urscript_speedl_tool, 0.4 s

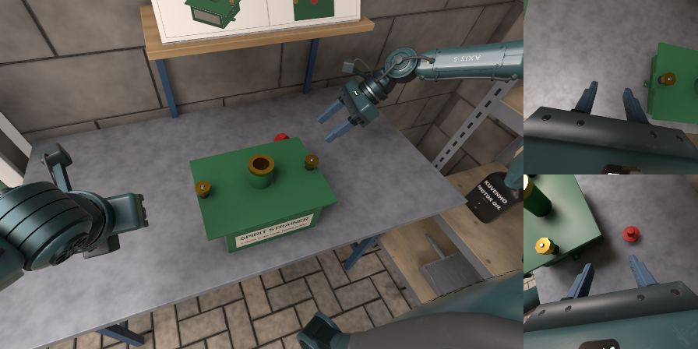R 177 445 515, -63 78 -8, -9 2 100, 63. L -219 394 221, -14 85 52, 96 -1 27, 46. Base. Camera 552, 2 78 63, 100 -3 0

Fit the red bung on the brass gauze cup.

speedl(in_tool([-0.002, 0.113, 0.131, 0.04, 0.04, -0.14]), a=5) # right
rq_move(109) # right
speedl(in_tool([0.000, 0.000, 0.000, 0.00, 0.00, 0.00]), a=5) # left
rq_move(148) # left
set_base([0.000, 0.000, 0.000])
